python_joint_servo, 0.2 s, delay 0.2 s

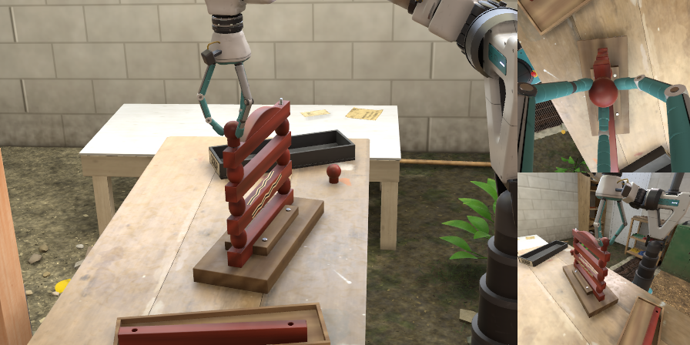R joints 118 34 -101 105 110 -88 125, 571 -99 1055, 0 0 -100, 56 -83 0, 30, tips 0 -22 198, 18 11 199, -19 11 199. Torso joints 324. Base. Camera 494 1457 1612, 2 -92 -39, -100 0 -4
arm.servo_j([2.064, 0.591, -1.764, 1.829, 1.926, -1.538, 2.174])
arm.gripper.move(0.030)
arm.move_thumb(0.000, -0.022, 0.198)
arm.move_index(0.018, 0.011, 0.199)
arm.move_middle(-0.019, 0.011, 0.199)
torso.move(0.324)
base.move(0.000, 0.000, 0.000)

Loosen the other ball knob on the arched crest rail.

arm.servo_j([1.999, 0.601, -1.676, 1.825, 1.887, -1.600, 1.217])
arm.gripper.move(0.039)
arm.move_thumb(0.000, 0.015, 0.183)
arm.move_index(-0.027, -0.015, 0.174)
arm.move_middle(0.028, -0.016, 0.173)
